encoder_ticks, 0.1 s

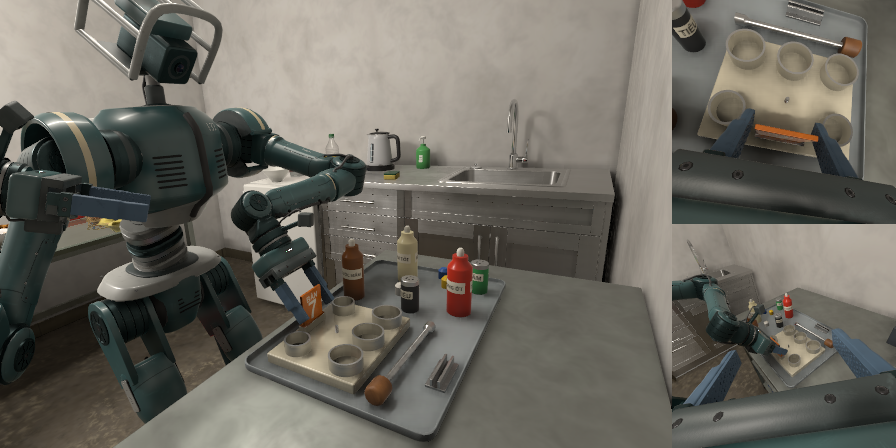R joints 11 31 41 134 -78 97 -24, 350 -266 290, 54 79 -29, 84 -54 7, 110. L joints 74 9 -95 107 -145 94 99, 448 -40 63, 62 0 -79, 0 -100 0, 69. Torso joints 415. Base. Camera 832 -538 390, -53 80 -27, 84 54 -6
2177,2397,2516,3569,1159,3148,1773,110,2894,2153,966,3268,401,3114,3171,69,415,0,0,2048

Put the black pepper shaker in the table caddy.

2177,2397,2516,3569,1159,3148,1773,110,2898,2152,972,3279,407,3126,3174,69,415,0,0,2048
